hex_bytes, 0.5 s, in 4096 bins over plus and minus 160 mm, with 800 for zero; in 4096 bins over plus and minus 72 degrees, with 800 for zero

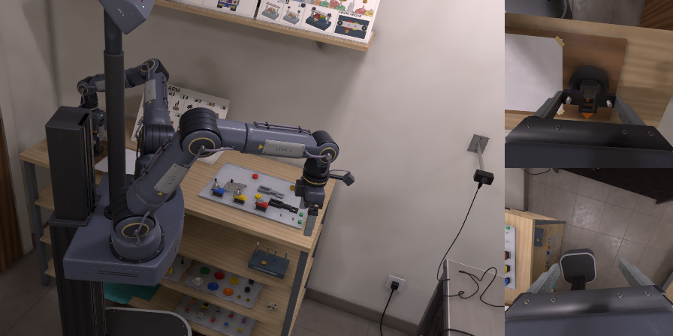R 247 776 1032, 0 100 0, 1 0 -100, 110. L -570 1032 1809, 0 100 0, -95 0 33, 93. Base. Camera 1136, 7 52 85, 99 -13 0

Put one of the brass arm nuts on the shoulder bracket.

8008008008008008000007FB7F56CA800800800038800800800
